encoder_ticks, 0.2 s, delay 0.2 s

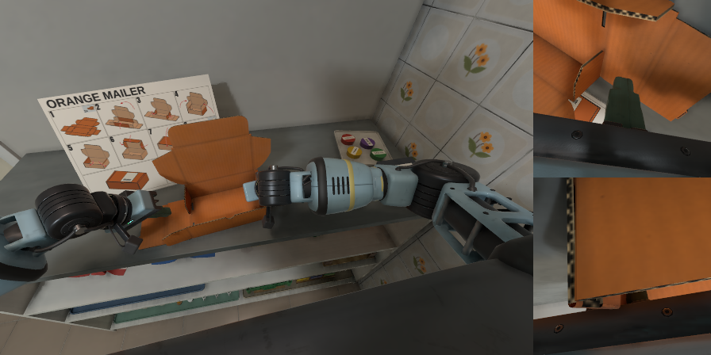R joints 87 28 -87 108 28 -79 79, 546 -76 23, 64 5 -76, -9 100 -1, 9. L joints 74 56 -66 119 -122 59 -108, 498 189 46, 43 -38 -82, -8 89 -45, 0. Torso joints 452. Base. Head -12 48. Camera 162 -16 505, 65 -14 -75, -21 -98 0
3037,2368,1053,3273,2364,1152,2948,9,2893,2688,1291,3400,659,2718,816,0,452,0,0,2048,1913,2598

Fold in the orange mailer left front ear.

3030,2368,1046,3268,2339,1160,2956,0,2850,2827,1307,3518,770,2687,775,0,452,0,0,2048,1913,2598
